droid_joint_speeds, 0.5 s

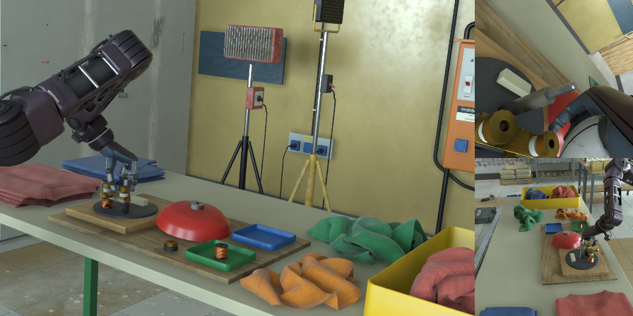R joints 119 6 -131 103 83 -77 113, 498 -51 102, -12 -23 -96, 89 -46 0, 19, tips 13 18 105, 13 62 106, 6 37 62, -8 34 56, -18 32 50. Torso joints 568. Base. Camera -644 -1062 505, 84 51 -20, 53 -84 7

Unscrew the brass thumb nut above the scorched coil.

[0.05, -0.18, -0.14, -0.22, 0.37, -0.02, 0.16, 0.76, 0.000, 0.000, 0.000, -0.001, -0.003, 0.000, 0.000, 0.000, 0.000, 0.000, 0.000, 0.000, 0.000, 0.000, 0.000, -0.002, 0.000, 0.000, 0.000]
